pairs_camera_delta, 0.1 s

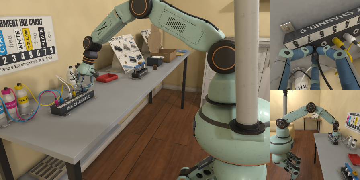R -294 -6 1073, -30 92 27, -90 -18 -40, 9, tips 0 -14 144, 9 7 145, -10 6 146. Base. Camera 431, -2 -93 -36

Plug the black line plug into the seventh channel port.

position x=+0 y=+0 z=+0 rotation rx=-0.1 ry=+0.0 rz=+0.1 grip=+4 thumb thumb_x=+0 thumb_y=-3 thumb_z=+0 index index_x=+1 index_y=+1 index_z=+0 middle middle_x=-1 middle_y=+1 middle_z=+0 | base forward=+0 left=+0 turn_left=+0.0
